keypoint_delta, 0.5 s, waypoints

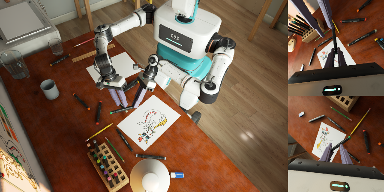R -96 974 666, 27 94 -20, -85 33 42, 34. L -29 1029 697, -40 77 -50, -35 37 86, 13. Base. Camera 1133, 1 81 59, 100 -2 0

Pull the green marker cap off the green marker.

R498494482494502494510501518 L504522515495457443498468471 B500500500
